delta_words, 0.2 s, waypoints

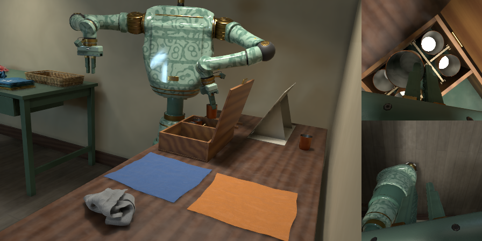R -426 215 1523, 1 100 1, -99 1 17, 16. L 185 349 1497, 29 95 6, 23 -1 -97, 6. Base. Camera 516, 2 28 96, 100 -7 0

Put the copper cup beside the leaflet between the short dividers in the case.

R right 0 L down 5 tipaway 0 close 1 B500500500
